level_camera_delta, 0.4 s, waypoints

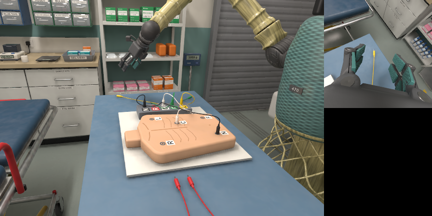R -170 241 1100, -52 79 34, 55 0 84, 74. Base. Camera 435, 1 40 92, 100 -3 0

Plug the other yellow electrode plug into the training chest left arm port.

R447509528511472524511 B500500500
